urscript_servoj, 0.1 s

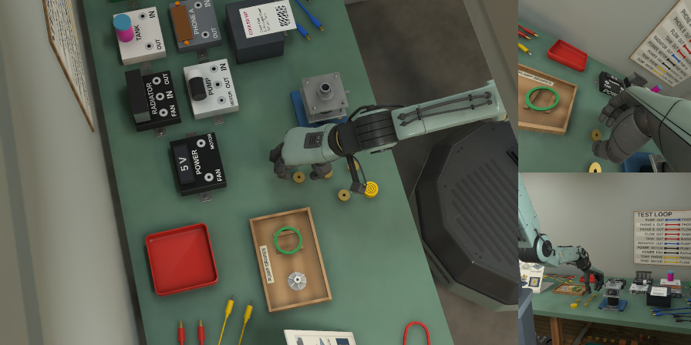R joints 22 19 62 -19 -48 32, 643 -261 49, 0 0 -100, 71 -71 0, 39, tips 19 27 149, 31 85 150, 9 85 149, -13 48 79. Torso joints 825. Base. Camera 1051 163 1591, -20 -29 -94, -83 56 1
servoj([0.3835, 0.3325, 1.0832, -0.3261, -0.8373, 0.5502])
rq_move(169)
set_thumb([0.019, 0.027, 0.149])
set_index([0.031, 0.085, 0.150])
set_middle([0.009, 0.085, 0.149])
set_ring([-0.013, 0.048, 0.079])
set_torso([0.825])
set_base([0.000, 0.000, 0.0000])

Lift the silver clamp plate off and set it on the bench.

servoj([0.3897, 0.3088, 1.2237, -0.2923, -0.9492, 0.4961])
rq_move(166)
set_thumb([0.020, 0.026, 0.149])
set_middle([0.009, 0.086, 0.149])
set_ring([-0.013, 0.048, 0.080])
